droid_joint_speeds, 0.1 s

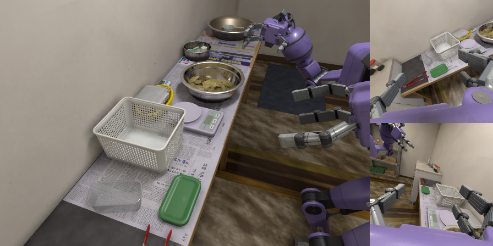R joints 34 55 53 111 -49 84 -43, 475 -317 319, 37 93 -7, 93 -36 9, 124. L joints 52 89 52 141 95 -95 -142, 457 245 408, 83 -24 -50, -35 -93 -14, 128. Torso joints 275. Camera 577 643 722, 15 -75 -65, -98 -19 -1

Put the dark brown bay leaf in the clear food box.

[-0.26, -0.01, 0.02, 0.07, -0.32, -0.37, 0.43, 0.34, 0.00, 0.00, 0.00, 0.00, 0.00, 0.00, 0.00, 0.00, 0.000]
